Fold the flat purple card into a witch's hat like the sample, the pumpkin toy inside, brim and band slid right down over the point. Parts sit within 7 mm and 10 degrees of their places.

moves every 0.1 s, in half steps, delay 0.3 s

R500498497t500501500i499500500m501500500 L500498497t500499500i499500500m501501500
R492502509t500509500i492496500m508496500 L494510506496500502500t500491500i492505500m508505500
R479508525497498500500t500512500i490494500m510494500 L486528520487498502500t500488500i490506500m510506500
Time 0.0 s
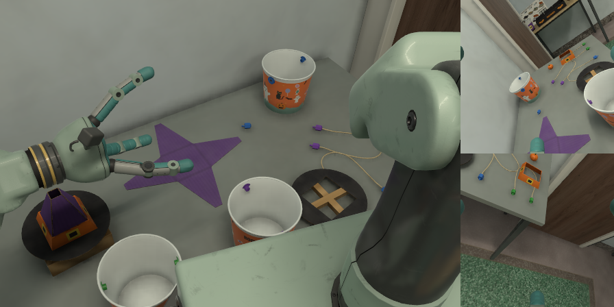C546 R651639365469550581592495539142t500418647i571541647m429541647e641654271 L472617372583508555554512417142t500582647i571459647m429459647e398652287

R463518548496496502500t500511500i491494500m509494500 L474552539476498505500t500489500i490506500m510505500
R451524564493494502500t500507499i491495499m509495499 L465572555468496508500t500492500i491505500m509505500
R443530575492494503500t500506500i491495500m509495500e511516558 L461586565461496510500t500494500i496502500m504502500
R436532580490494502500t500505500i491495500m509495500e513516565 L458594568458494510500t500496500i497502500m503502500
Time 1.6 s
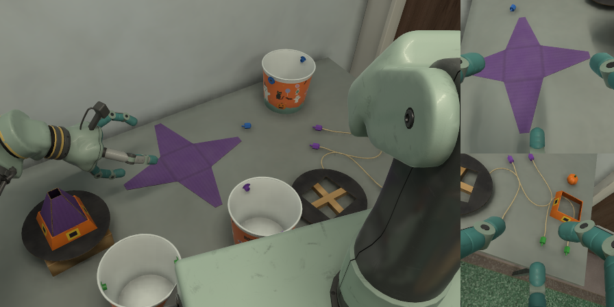C546 R610656401459561568587506548051t500459647i526515647m474515647e645660303 L451667409569558543569467435110t500563646i555469646m446469646e402644312

R401526552490494502500t500513500i496498500m504498500 L493538507
R401526552490494502500t500503499i493496498m507496498 L497518500499498501500
R401526552490494502500t500510495i484491492m516491492e460510597
R400526554492494503500t500504499i496498498m504498498
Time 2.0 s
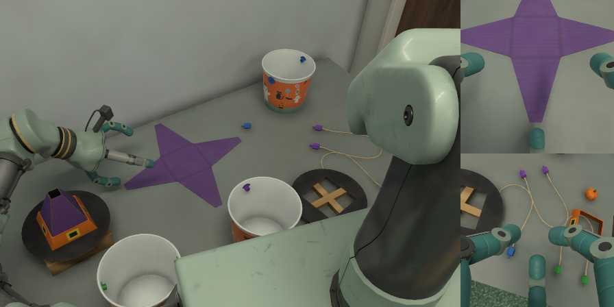C546 R596661409456564563586509550030t500473647i519511647m481511647e643661317 L447679415564566540574463444110t500563646i555468646m445468646e407643321

R400526554492494503500t500510497i492495495m508495495 L500498497
R400526554492494503500t500498503i508505504m492505504
R401526555490494502500
R400526554490494502500e439500588
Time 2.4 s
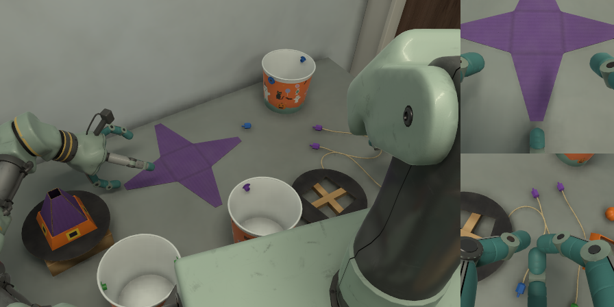C546 R579665418454567558584513552006t500484644i507504643m493504643e638662332 L446682416563567540574463445110t500563646i555468646m445468646e408643322

R400526554490494502500i503502501m497502501e439494585
R401526552490494502500e441486582
R399524551490494502500e436486577
R399524548490494502500e434482575
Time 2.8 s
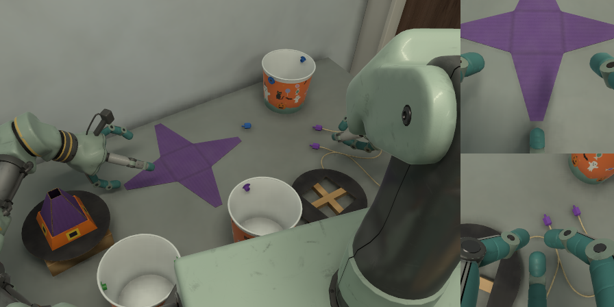C546 R561671428451570552582518554018t500482647i515509646m485509646e628663347 L446682416563567540574463445110t500563646i555468646m445468646e408644321

R395524544492494503500e427484571
R395522538490494502500e427480568
R391520534490494502500e420482564
R390518531490494502500e421476563
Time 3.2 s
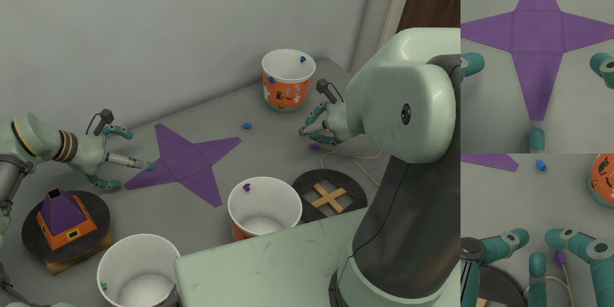C546 R546675436449572546580521556019t500482647i515509646m485509646e618661360 L446682416563567540574463445110t500563646i555468646m445468646e408643321

R390520531490494502500
R392520530490494502500e411476553
R392520530492494503500e405476548
R395520527492496503500
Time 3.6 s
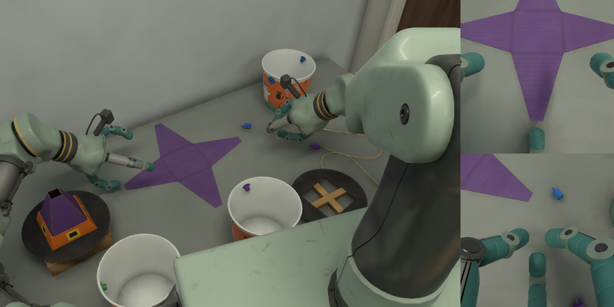C546 R529680442447574540578525557019t500482647i515509646m485509646e607658370 L446682416563567540574463445110t500563646i555468646m445468646e408644321

R404524525492496503500
R416526522493496502500
R438530516494496500500
R465530508497498500500
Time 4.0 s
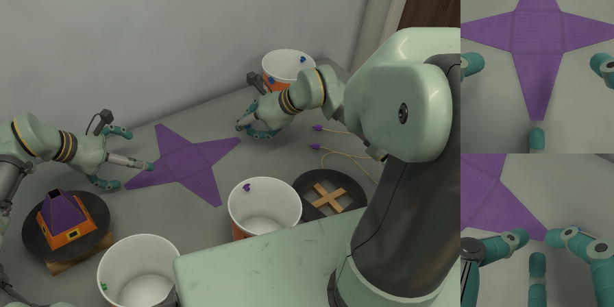C546 R509684448444576534576530558019t500482647i515509646m485509646e592654378 L446682416563567540574463445110t500563646i555468646m445468646e408644321

R486524500
R499512499
hold
hold
